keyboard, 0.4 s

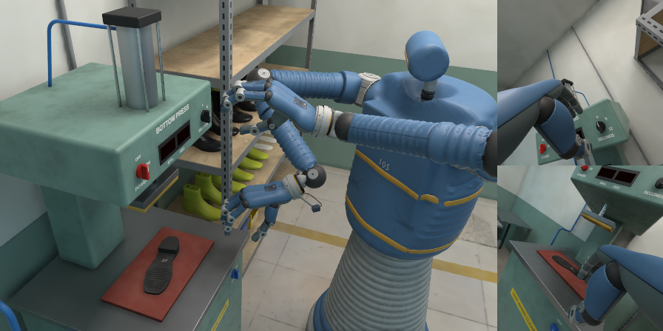R 1 954 1114, -40 91 -9, -91 -41 -10, 78, tips 26 22 198, 37 127 199, 7 127 199, -22 128 194. L -18 506 1103, -87 46 18, 48 88 5, 78, tips 27 -23 198, 37 -127 200, 7 -127 200, -22 -128 194. Camera 1897, 1 52 85, 100 -2 0

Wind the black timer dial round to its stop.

R> d13 r3 w3 k1 q1 j1 x1 L> a20 f15 w15 e5 j14
